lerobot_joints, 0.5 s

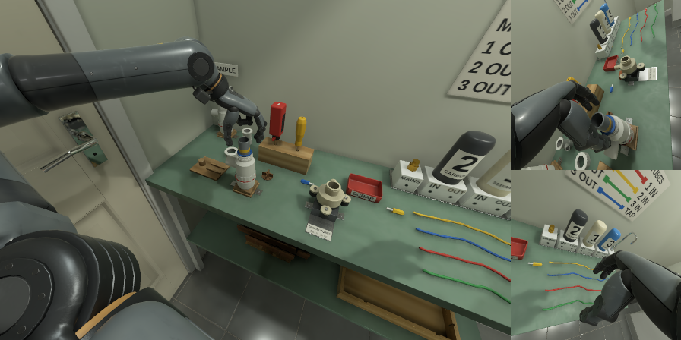R joints 94 100 -67 120 -97 89 -110, 480 -267 233, 0 0 -100, 87 -49 0, 74, tips 17 1 123, 28 92 125, 6 92 124, -13 40 67. L joints 105 108 -93 124 115 -56 -8, 506 289 194, -2 2 -100, -75 66 3, 63, tips 17 -7 124, 27 -86 125, 6 -87 125, -13 -40 67. Torso joints 521. Base. Camera 124 41 483, 65 36 -66, 49 -87 0
{"right_j1.pos": 93.9, "right_j2.pos": 99.9, "right_j3.pos": -67.4, "right_j4.pos": 119.7, "right_j5.pos": -97.3, "right_j6.pos": 88.9, "right_j7.pos": -110.0, "right_grip.pos": 77, "right_thumb_x.pos": 16.5, "right_thumb_y.pos": 1.4, "right_thumb_z.pos": 123.2, "right_index_x.pos": 27.7, "right_index_y.pos": 91.8, "right_index_z.pos": 124.6, "right_middle_x.pos": 5.6, "right_middle_y.pos": 91.6, "right_middle_z.pos": 124.4, "right_ring_x.pos": -13.1, "right_ring_y.pos": 40.3, "right_ring_z.pos": 66.6, "left_j1.pos": 105.5, "left_j2.pos": 108.5, "left_j3.pos": -92.6, "left_j4.pos": 124.4, "left_j5.pos": 115.5, "left_j6.pos": -55.8, "left_j7.pos": -7.6, "left_grip.pos": 66, "left_thumb_x.pos": 17.0, "left_thumb_y.pos": -6.9, "left_thumb_z.pos": 123.6, "left_index_x.pos": 27.2, "left_index_y.pos": -86.3, "left_index_z.pos": 124.8, "left_middle_x.pos": 5.6, "left_middle_y.pos": -86.8, "left_middle_z.pos": 124.6, "left_ring_x.pos": -13.1, "left_ring_y.pos": -40.1, "left_ring_z.pos": 66.7, "t1.pos": 520.6, "forward.pos": 0.0, "left.pos": 0.0, "turn_left.pos": 0.0}

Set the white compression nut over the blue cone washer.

{"right_j1.pos": 93.9, "right_j2.pos": 99.9, "right_j3.pos": -67.4, "right_j4.pos": 119.6, "right_j5.pos": -97.3, "right_j6.pos": 88.9, "right_j7.pos": -110.0, "right_grip.pos": 77, "right_thumb_x.pos": 16.7, "right_thumb_y.pos": 1.5, "right_thumb_z.pos": 123.2, "right_index_x.pos": 27.9, "right_index_y.pos": 92.0, "right_index_z.pos": 124.6, "right_middle_x.pos": 5.6, "right_middle_y.pos": 91.0, "right_middle_z.pos": 124.4, "right_ring_x.pos": -13.2, "right_ring_y.pos": 40.2, "right_ring_z.pos": 66.1, "left_j1.pos": 104.8, "left_j2.pos": 107.9, "left_j3.pos": -90.7, "left_j4.pos": 122.2, "left_j5.pos": 106.9, "left_j6.pos": -57.0, "left_j7.pos": 7.4, "left_grip.pos": 66, "left_thumb_x.pos": 16.3, "left_thumb_y.pos": -6.2, "left_thumb_z.pos": 123.6, "left_index_x.pos": 27.0, "left_index_y.pos": -86.5, "left_index_z.pos": 124.8, "left_middle_x.pos": 5.6, "left_middle_y.pos": -87.0, "left_middle_z.pos": 124.6, "left_ring_x.pos": -13.2, "left_ring_y.pos": -40.1, "left_ring_z.pos": 66.2, "t1.pos": 520.6, "forward.pos": 0.0, "left.pos": 0.0, "turn_left.pos": 0.0}
